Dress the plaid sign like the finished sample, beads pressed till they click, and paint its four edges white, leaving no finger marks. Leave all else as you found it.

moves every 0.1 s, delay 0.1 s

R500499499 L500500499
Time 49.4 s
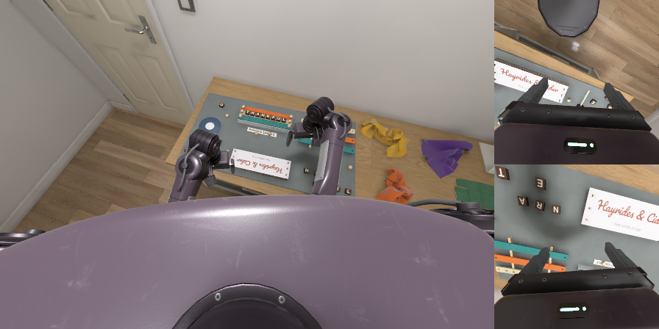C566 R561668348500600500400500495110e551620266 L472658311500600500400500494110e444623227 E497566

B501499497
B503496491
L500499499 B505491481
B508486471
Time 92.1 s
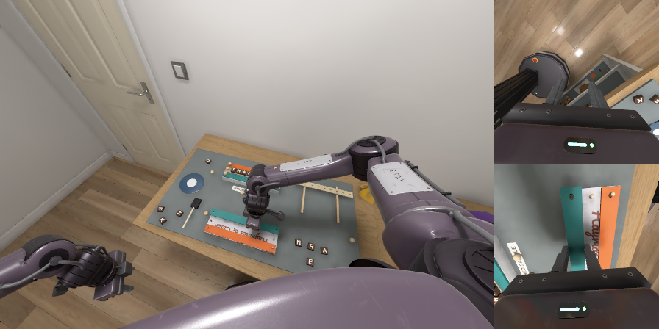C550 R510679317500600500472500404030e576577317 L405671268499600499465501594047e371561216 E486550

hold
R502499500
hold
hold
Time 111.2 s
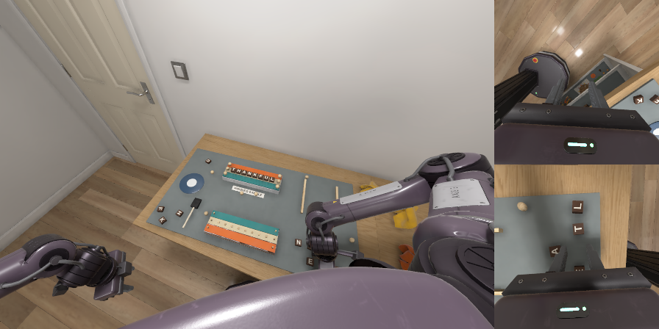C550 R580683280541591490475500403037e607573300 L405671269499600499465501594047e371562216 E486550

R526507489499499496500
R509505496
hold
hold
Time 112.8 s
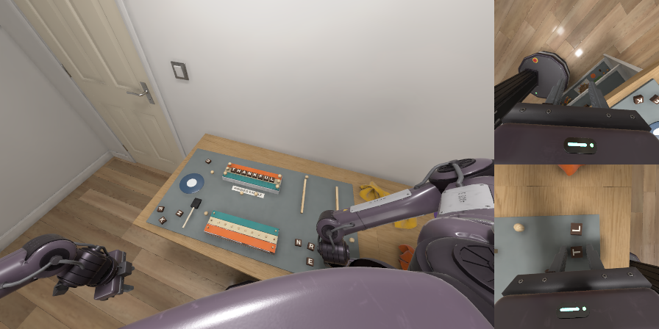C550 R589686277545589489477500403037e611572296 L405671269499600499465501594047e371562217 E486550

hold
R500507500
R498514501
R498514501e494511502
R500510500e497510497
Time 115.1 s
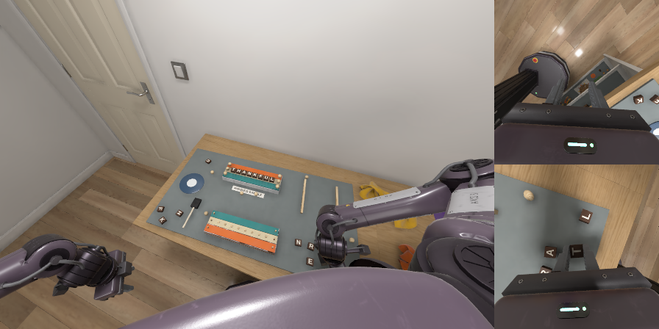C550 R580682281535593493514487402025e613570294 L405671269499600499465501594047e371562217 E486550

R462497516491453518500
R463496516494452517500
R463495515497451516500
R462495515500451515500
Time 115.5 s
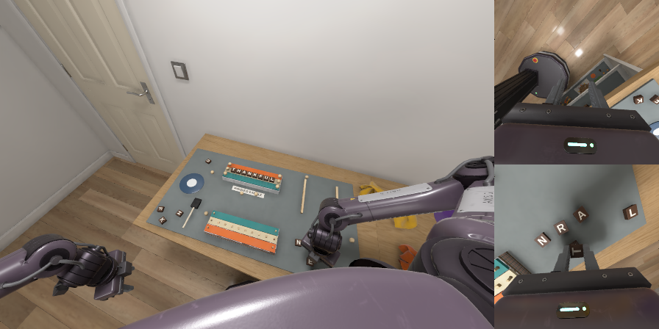C550 R565681287516599497571487431025e615567292 L405671269499600499465501594047e371562217 E486550

R462496515502451515500
R462495515505451514500
R463494516508451513500
R463494515511451512500
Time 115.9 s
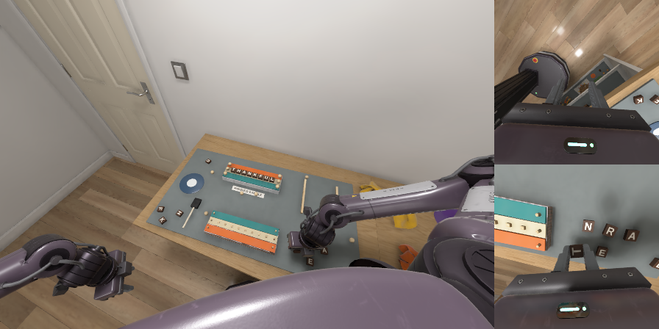C550 R546679295490599504599509508025e616565292 L405671269499600499465501594047e371562217 E486550

R463495515513451512500
R463495515516452511500
R463496515519454510500
R467500513519459509500
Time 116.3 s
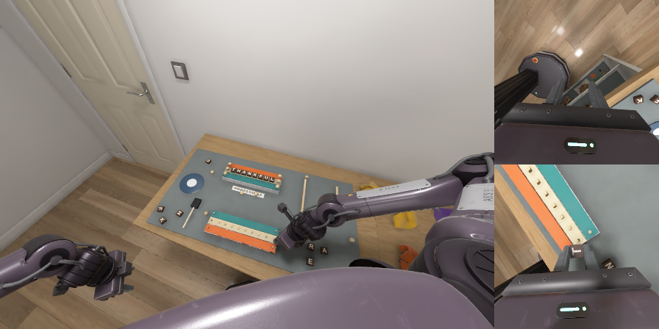C550 R529676302468594510566514574025e614566293 L405671269499600499465501594047e371562217 E486550

R473503511517466507500
R485506506511480504500
R495507501505492502500
hold
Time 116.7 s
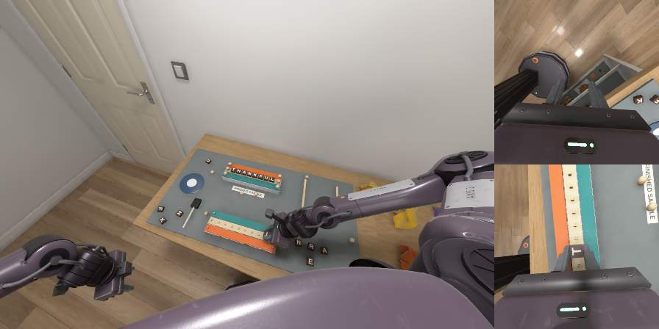C550 R520678306455589513529500596025e611569297 L405671269499600499465501594047e372562216 E486550

R501501499
hold
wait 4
R501500499
R503502499e502503497
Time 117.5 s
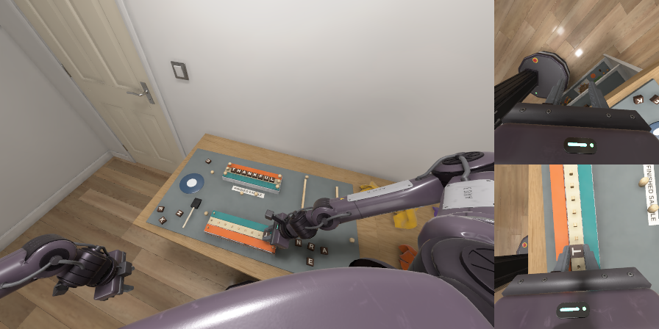C550 R520679306455588514529500596025e611569297 L405671269499600499465501594047e371562216 E486550

R503504499e502505496
R502504499e501505497
R501504499e500504499
R501504498
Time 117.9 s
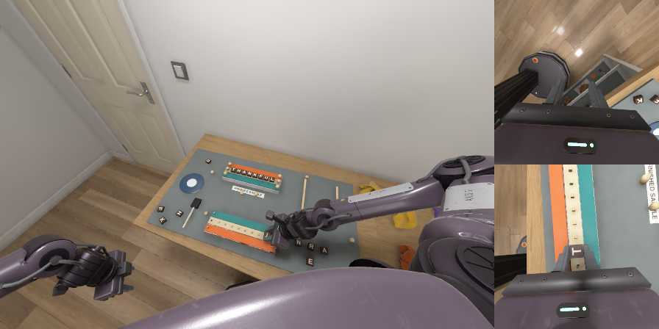C550 R520680307455588514529500596025e611571296 L405671269499600499465501594047e371562216 E486550

R500504499
R501505499
R501504499
hold
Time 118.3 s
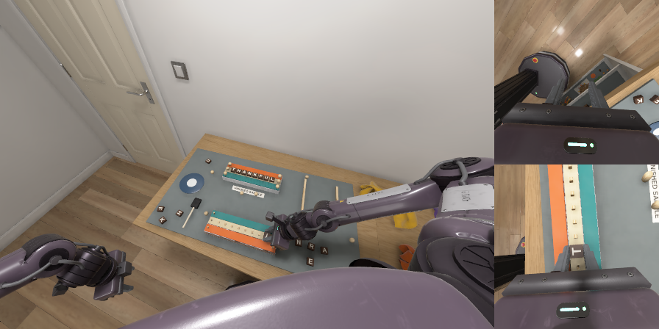C550 R520682306455588514529500596025e611572296 L405671269499600499465501594047e371562216 E486550

hold
R501500499500500500510
R501500499500500500506
hold
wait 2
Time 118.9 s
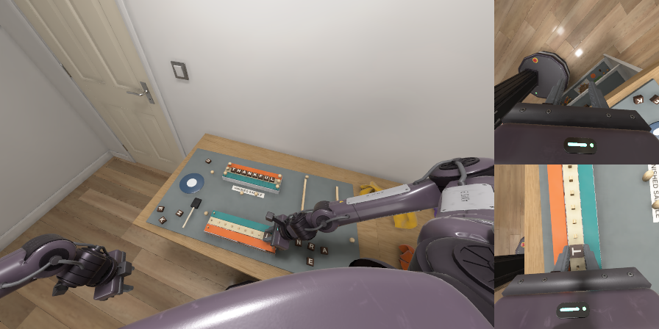C550 R520682306455588514529500596032e611572296 L405671269499600499465501594047e371562216 E486550

R500500499
hold
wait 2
R500489499
R502479499500500499500
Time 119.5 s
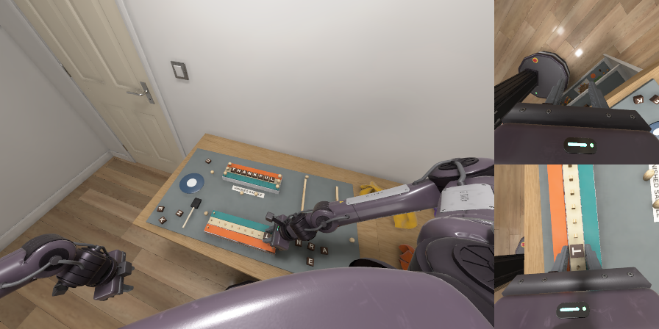C550 R520682306455588514529500596031e611572296 L405671269499600499465501594047e371561216 E486550

R513477497499499496500
R526481494498499491507
R544495491497498485500
R559508488496497480500
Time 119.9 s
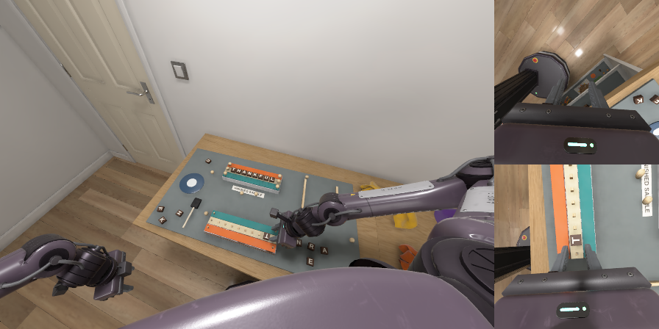C550 R528674305464592511527499596031e616566292 L405671269499600499465501594047e371562216 E486550

R566514486495497477500
R567514486495497476500
R567514487494496476500e499498504
R566513486494496477500
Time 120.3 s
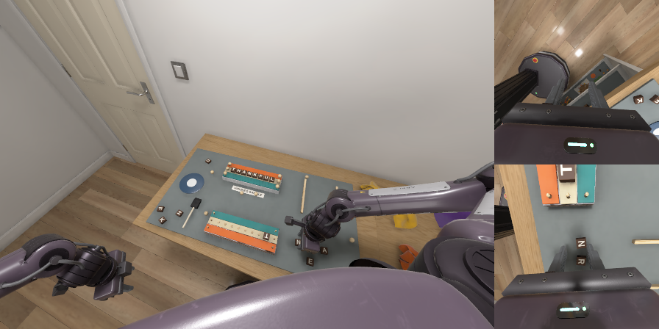C550 R556679299496600503522498597038e619563288 L405671269499600499465501594047e371562216 E486550

R559512488495497479500
R549511489495498483500
R530509493497499490500
R512507497499499496500
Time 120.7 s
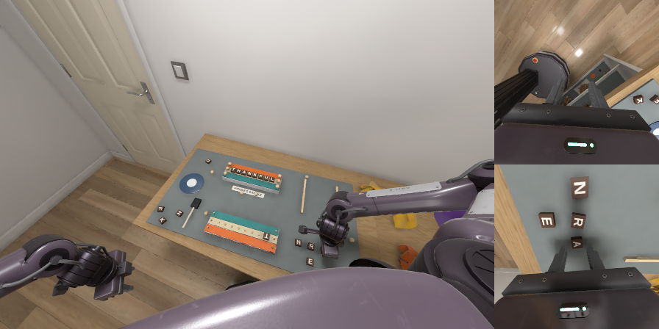C550 R580684295523597496518500598038e618564289 L405671269499600499465501594047e371562216 E486550

R502504499
R500501499500500499500
hold
hold
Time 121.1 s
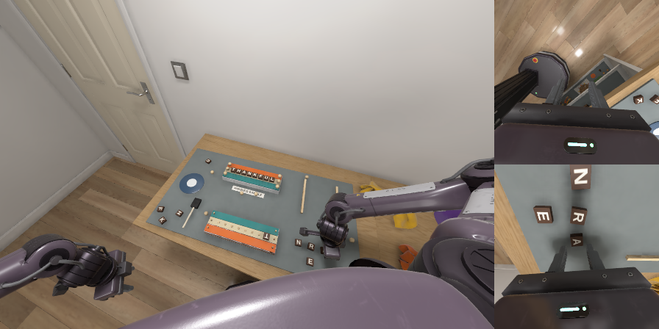C550 R581686294526597496517500599038e617565290 L405671269499600499465501594047e371562216 E486550

hold
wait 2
R499507500
R499514501
R499514500
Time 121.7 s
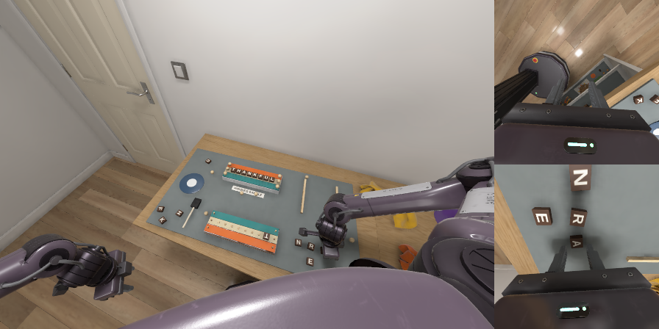C550 R581688295526597496517500599038e616566291 L405671269499600499465501594047e371562217 E486550

R500510500
R501506499
hold
hold
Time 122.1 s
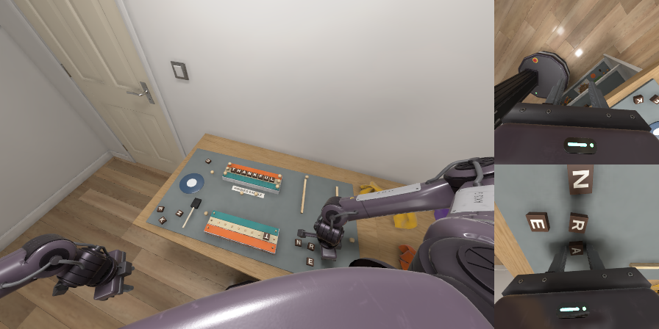C550 R581692295526597495517500599038e614569293 L405671269499600499465501594047e371562216 E486550

R500499499500500500462
hold
hold
hold
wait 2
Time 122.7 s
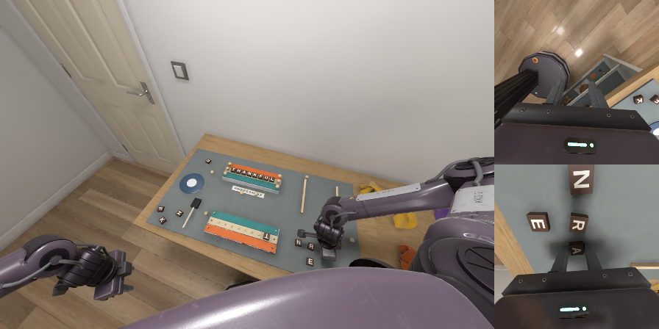C550 R581692295526597495517500599025e614569293 L405671269499600499465501594047e371562216 E486550

hold
hold
R500492499
R499484500501501501500
R494479501503508501500
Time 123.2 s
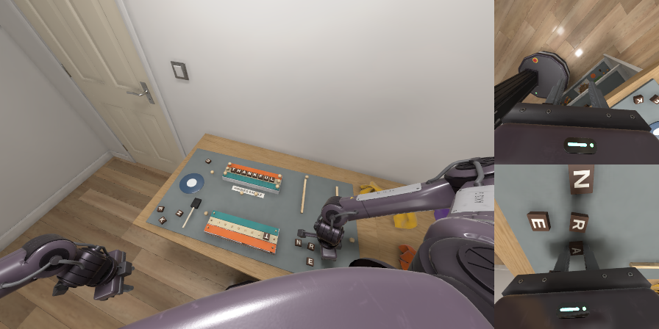C550 R581691294526597495517500599025e614568293 L405671269499600499465501594047e371562216 E486550

R487478501505517502500
R476484504507530504500
R467492506509540505500
R464495507510544505500
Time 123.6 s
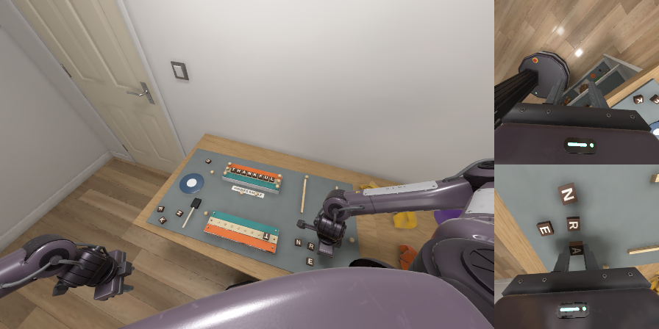C550 R574682296521598497543494590025e617565290 L405671269499600499465501594047e371562217 E486550

R463495507509546506500
R464495507508546507500
R464494507507546507500
R464494506505547507500
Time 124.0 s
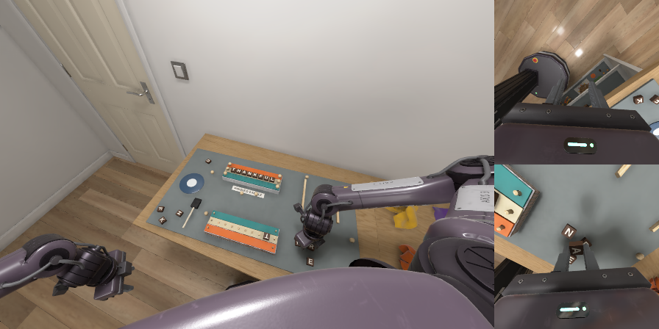C550 R558680299510599499591491541025e613569294 L405671269499600499465501594047e371562216 E486550

R464494507504546508500
R464495507503546508500e489507510
R464495507501547508500
R464495508500547509500
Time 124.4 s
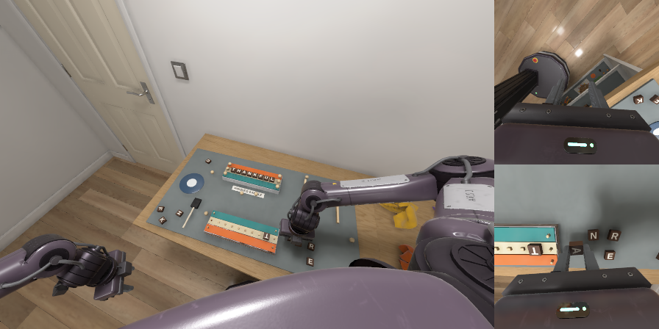C550 R542678303499600502596501472025e609573298 L405671269499600499465501594047e371562216 E486550

R464496507499546509500
R464498507497546509500
R464499507496546509500
R464499507495546510500e486513506
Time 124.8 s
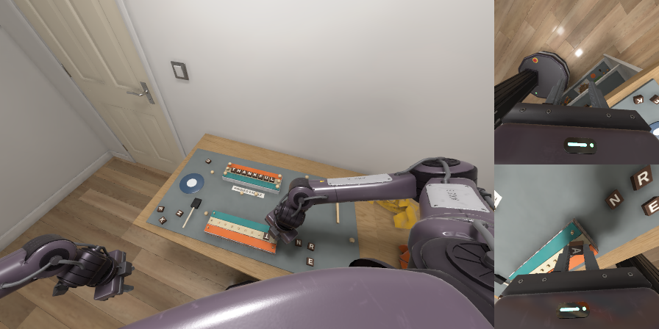C550 R526676306488599504554510416025e603578301 L405671269499600499465501594047e371562216 E486550

R465499507494545510500
R469501506493540509500
R475504505494533508500
R486506503497520505500
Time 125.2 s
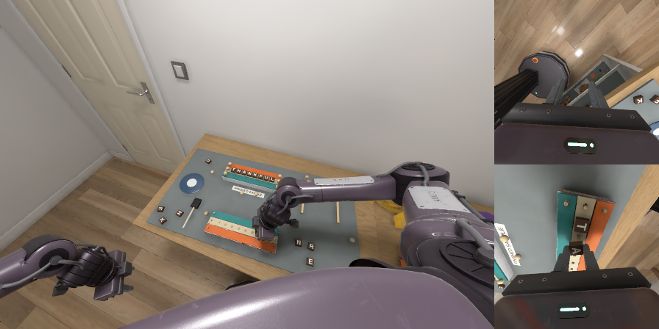C550 R510677310478597506490504401025e598584303 L405671268499600499465501594047e372562216 E486550

R496506500499507502500
R500504499
R501501499500500500500
hold
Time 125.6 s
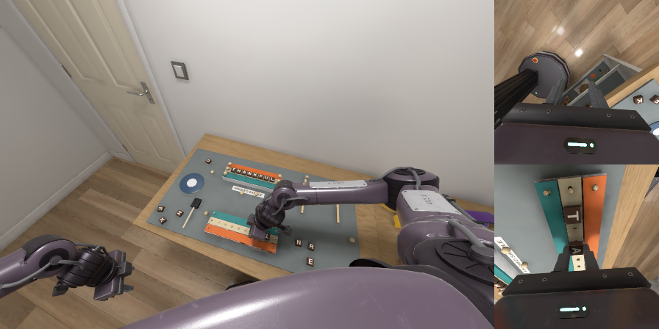C550 R506679310475596508472500404025e596588302 L405671269499600499465501594047e372561216 E486550

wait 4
R502499499
hold
hold
hold
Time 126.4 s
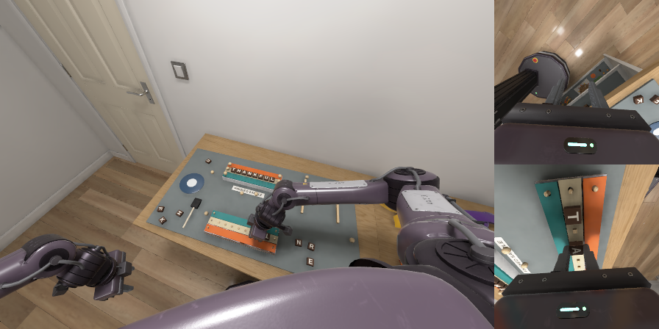C550 R507679310475597508472500404025e596587302 L405671269499600499465501594047e372562216 E486550

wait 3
R500501499
R500503500
R500504500
R500504499
R501504499
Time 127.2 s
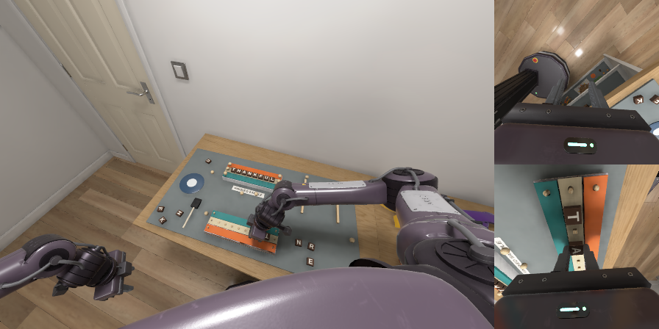C550 R506680311475597508472500404025e596588302 L405671269499600499465501594047e372562216 E486550

R502504499
R501504499
R501504499
R501503500
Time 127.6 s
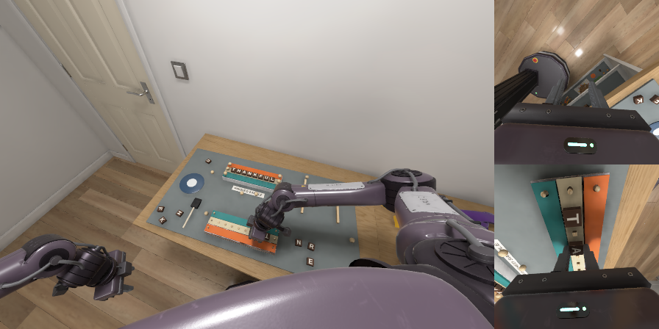C550 R506682310475597508472500404025e595589302 L405671269499600499465501594047e372562216 E486550

hold
hold
R501500499500500500510
R501500499500500500506
hold
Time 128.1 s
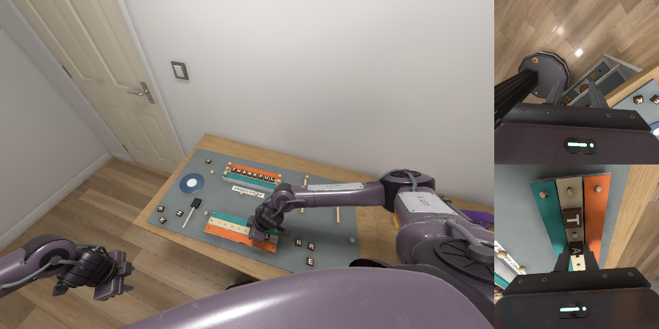C550 R506683311475597508472500404025e595589302 L405671269499600499465501594047e372562216 E486550

hold
hold
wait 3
R501488500
R503478499
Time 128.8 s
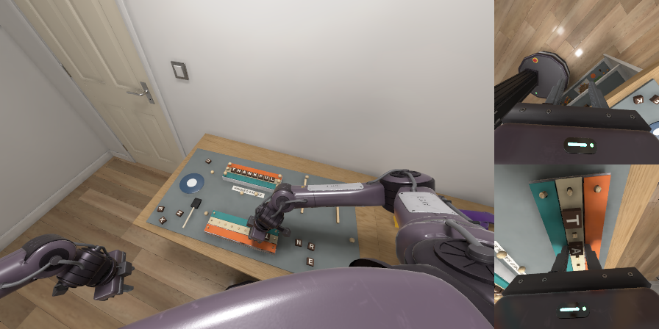C550 R506683310475597508472500404031e595589302 L405671269499600499465501594047e372562216 E486550

R516477497500499498500e510484502
R531483494499498495507
R549496491498498493500
R563509488497497491500
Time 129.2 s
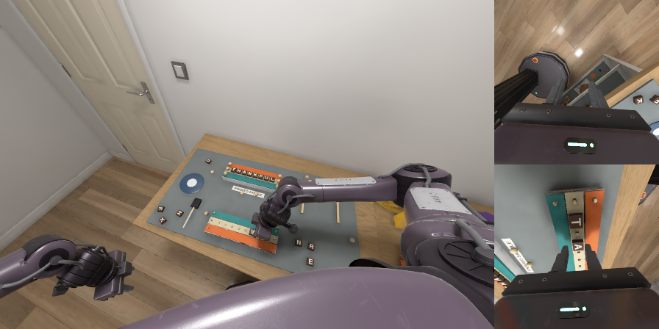C550 R513674309478597507473501404031e600583301 L406671269500600499465501594047e372562216 E486550

R569516487497497490500
R568518488498497490500
R561518489498497491500
R550517491498497492500
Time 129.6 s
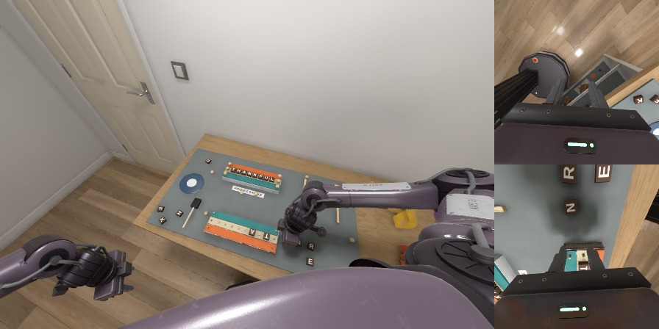C550 R541680305492600502477501403038e613576291 L405671269499600499465501594047e371562216 E486550

R531514494
R512509498499500498500
R503503499500500499500
hold
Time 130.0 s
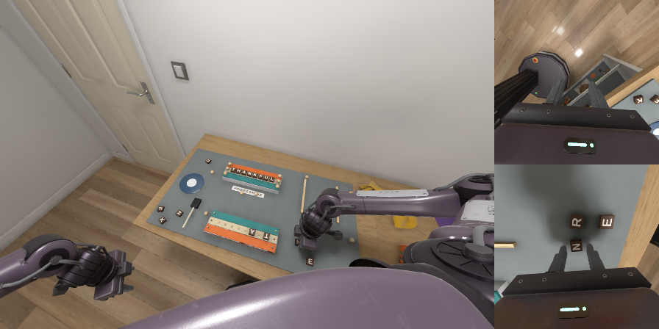C550 R556686302500600500480500402038e616574287 L405671269499600499465501594047e371562217 E486550

hold
R500500499
R500501500
R499507500
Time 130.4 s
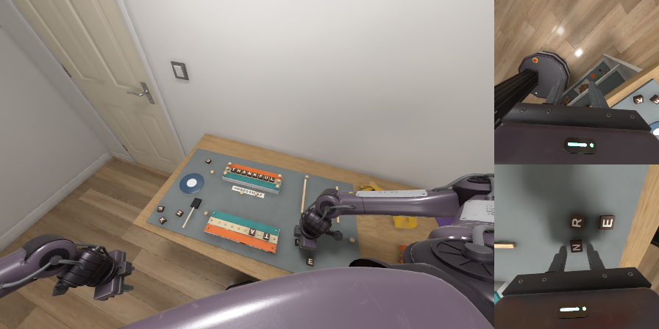C550 R556687302500600500480500402038e616574287 L405671269499600499465501594047e371562217 E486550

R497513500
R498514500
R500511499
hold
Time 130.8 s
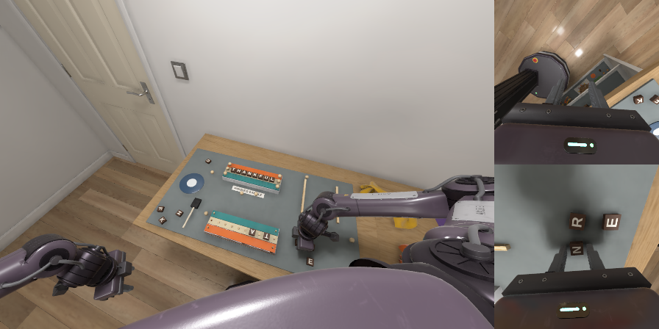C550 R555692303500600500480500402038e615577288 L405671269499600499465501594047e371562216 E486550

R501501499
hold
R501500500500500500462
hold
hold
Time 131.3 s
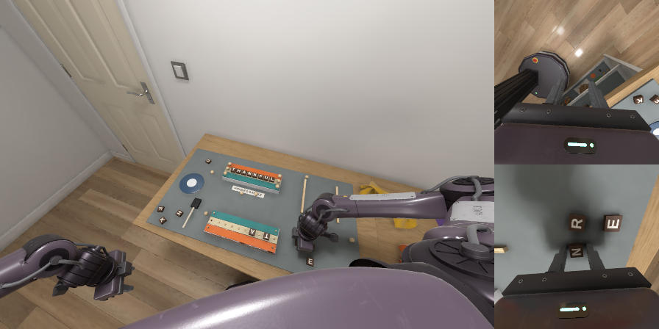C550 R555693303500600500480500402038e614577288 L405671269499600499465501594047e371562216 E486550

R500499499
hold
hold
hold
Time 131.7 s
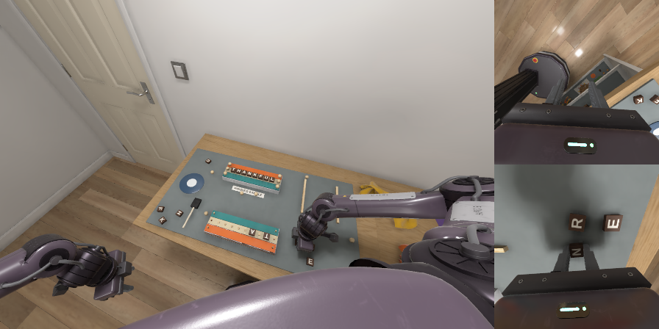C550 R555693303500600500480500402025e614577288 L405671269499600499465501594047e371562216 E486550

hold
R500492499e501494503
R499483500
R490477501
R478474503
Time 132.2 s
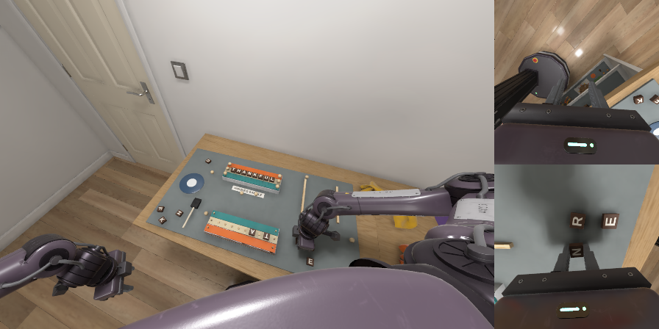C550 R554688303500600500480500402025e615575289 L405671269499600499465501594047e371562216 E486550

R462476506500502500500
R448481509500503500500
R441488510500503499500
R439493511500503499500
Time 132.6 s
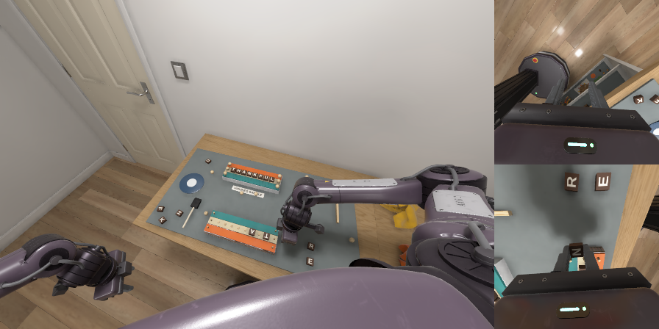C550 R535678306500600500477500403025e607579297 L405671269499600499465501594047e371562217 E486550

R439496510500503500500e443517531
R441498509500503501500e440503531
R448500508500502500500e443493528
R457502507500502500500e453496518
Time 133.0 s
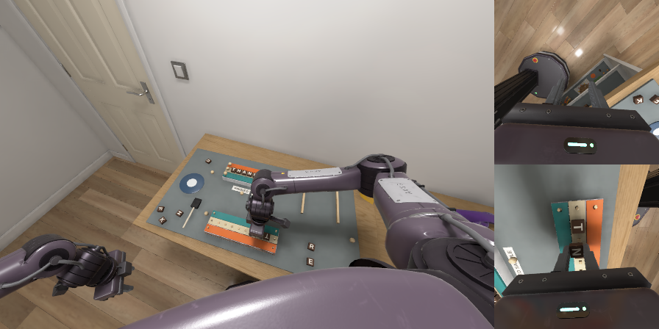C550 R509677311501600500473500404025e583586311 L405671268499600499465501594047e372562216 E486550

R475505504e474502507
R493507501e491503501
hold
hold
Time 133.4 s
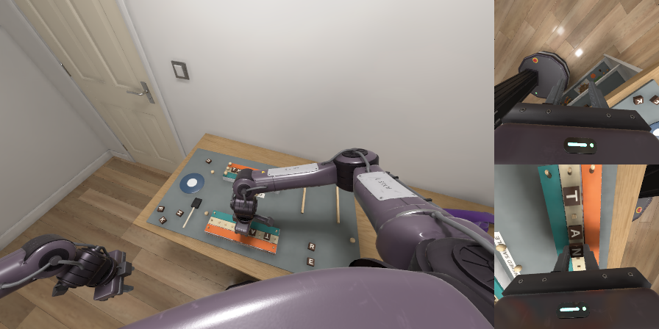C550 R500680312501600500471500404025e570585316 L406671268499600499465501594047e372561216 E486550

hold
R500500499
hold
hold
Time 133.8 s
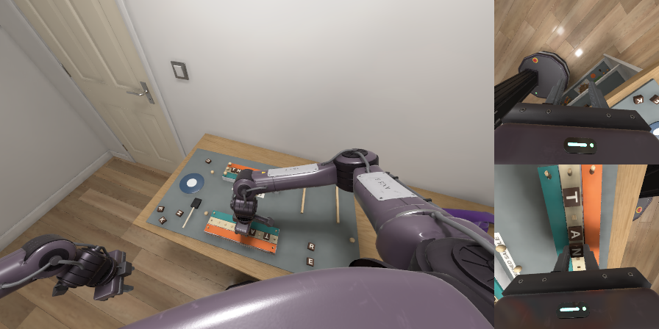C550 R500680312501600500471500404025e569585316 L406671268499600499465501594047e372561216 E486550

hold
hold
hold
hold
R501500499
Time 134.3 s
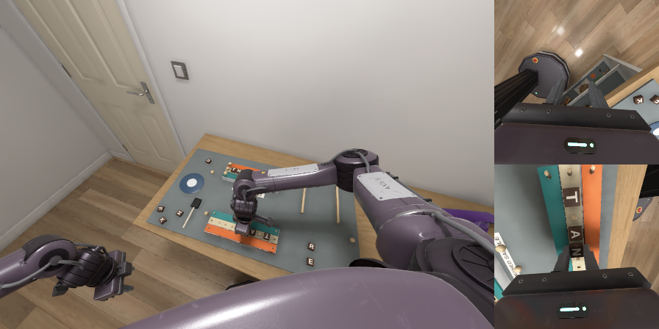C550 R500680312501600500471500404025e569586315 L406671268499600499465501594047e372561216 E486550

R500503499
R500505499
R501505500
R502505500
